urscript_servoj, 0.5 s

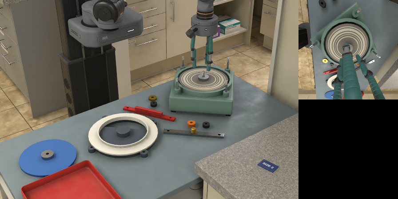R joints 8 -49 34 97 -17 58 -119, 515 227 163, 2 -1 -100, 56 83 0, 56. Torso joints 805. Base. Camera 1741 -803 993, -72 45 -53, 55 84 -3
servoj([0.1443, -0.8551, 0.5861, 1.6901, -0.2969, 1.0062, -2.0853])
rq_move(143)
set_torso([0.805])
set_base([0.000, 0.000, 0.0000])

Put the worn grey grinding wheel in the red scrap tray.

servoj([0.1583, -0.8727, 0.6299, 1.7157, -0.2709, 0.9073, -2.0486])
